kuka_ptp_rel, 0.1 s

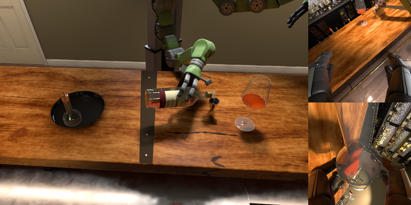R joints 18 9 36 87 -15 -100 39, 562 -542 1229, 31 -85 -42, 56 -20 81, 57, tips 19 -39 146, 18 34 146, -18 40 146, -18 -42 147. L joints 23 50 42 35 120 -148 69, 673 224 1345, 27 -75 -60, -95 -12 -28, 126, tips 18 74 147, 18 -74 147, -18 -74 147, -18 74 147. Torso joints 824. Camera 1018 -1071 1851, -56 48 -68, 66 75 -1

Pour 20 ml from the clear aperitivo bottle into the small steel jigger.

R: PTP_REL {A1 -0.07, A2 -0.10, A3 -0.06, A4 0.09, A5 -0.26, A6 0.23, A7 -0.07}
R: GRIP(41.9)
